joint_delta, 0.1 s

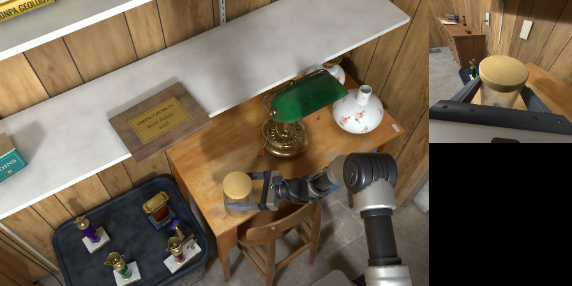R joints 29 67 13 98 98 50 -165, 636 33 116, 60 68 -42, 75 -66 0, 99. Torso joints 252. Camera 64 342 1426, 50 -22 -84, -49 -87 -6

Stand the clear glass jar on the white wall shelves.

R502484503514507497499490
